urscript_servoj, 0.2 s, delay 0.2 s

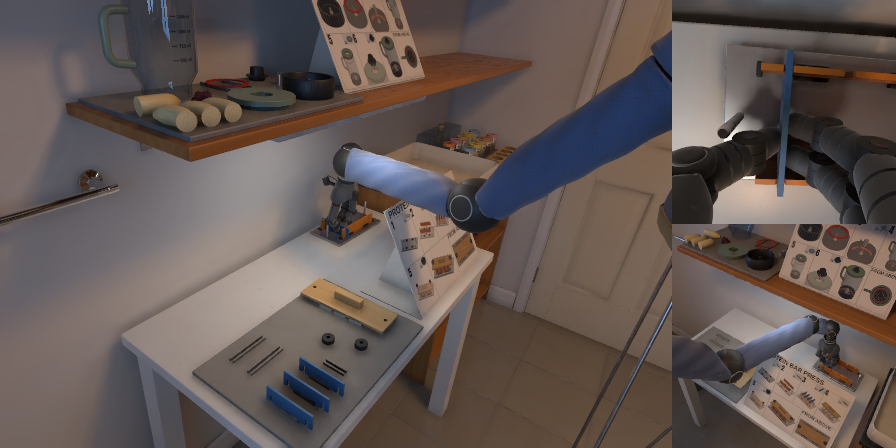R joints 34 14 32 55 45 -78 29, 807 -741 46, 11 -10 -99, -32 -95 6, 0, tips 0 -13 177, 15 10 178, -15 10 178. Torso joints 930. Base. Camera 443 531 732, 25 -85 -46, -95 -31 6
servoj([0.5923, 0.2409, 0.5503, 0.9556, 0.7879, -1.3606, 0.5107])
rq_move(255)
set_thumb([0.000, -0.013, 0.177])
set_index([0.015, 0.010, 0.178])
set_middle([-0.015, 0.010, 0.178])
set_torso([0.930])
set_base([0.000, 0.000, 0.0000])

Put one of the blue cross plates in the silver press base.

servoj([0.5888, 0.2477, 0.5282, 0.9736, 0.8067, -1.3871, 0.5067])
rq_move(241)
set_thumb([0.000, -0.017, 0.177])
set_index([0.015, 0.015, 0.178])
set_middle([-0.015, 0.015, 0.178])
set_base([0.000, 0.000, 0.0002])
